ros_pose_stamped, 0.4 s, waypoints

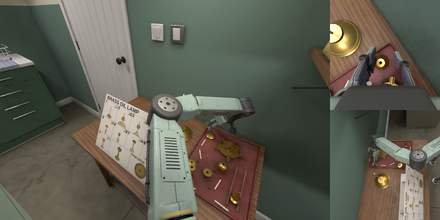R 875 85 83, 34 41 -85, 77 -64 0, 46. Base. Camera 232 43 614, 70 40 -59, 50 -87 0
pose: {position: {x: 0.8746, y: 0.0849, z: 0.0834}, orientation: {x: -0.871, y: -0.406, z: -0.251, w: 0.117}}
gripper: {position: 0.0459}
base: {forward: 0.0000, left: 0.0000, turn_left: 0.000}

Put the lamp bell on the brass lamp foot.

pose: {position: {x: 0.8574, y: 0.0808, z: 0.0812}, orientation: {x: -0.871, y: -0.407, z: -0.251, w: 0.116}}
base: {forward: 0.0000, left: 0.0001, turn_left: 0.000}
